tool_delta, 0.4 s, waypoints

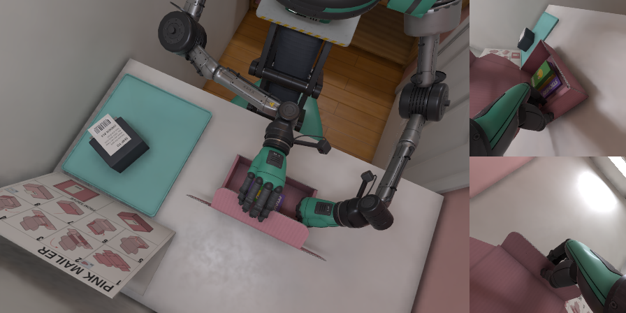R 46 636 65, -37 54 -76, -9 -83 -55, 0, tips 17 40 124, 24 53 126, 4 51 125, -13 49 121, -27 51 109. L 192 843 72, -9 97 -24, 93 -1 -37, 0, tips 15 -42 123, 16 -60 125, 7 -44 64, -10 -41 57, -21 -41 52. Base. Camera 1696, -1 96 29, 100 1 0

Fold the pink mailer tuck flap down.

R506468516461493500500t500527487i496482492m501494496r501496498l500499500 L501501503500501500500t505473486i505527487m500500499r499499499l500499499 B500500500
